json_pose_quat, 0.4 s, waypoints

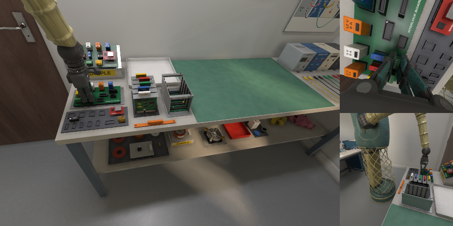R 737 -123 47, 0 0 -100, -99 -13 0, 13. Base. Camera 112 -412 580, 69 -13 -71, -9 -99 9
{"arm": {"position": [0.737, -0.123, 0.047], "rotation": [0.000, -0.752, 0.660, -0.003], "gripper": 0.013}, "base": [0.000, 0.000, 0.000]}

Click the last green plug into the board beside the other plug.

{"arm": {"position": [0.736, -0.123, 0.052], "rotation": [0.001, -0.752, 0.659, -0.002], "gripper": 0.028}}
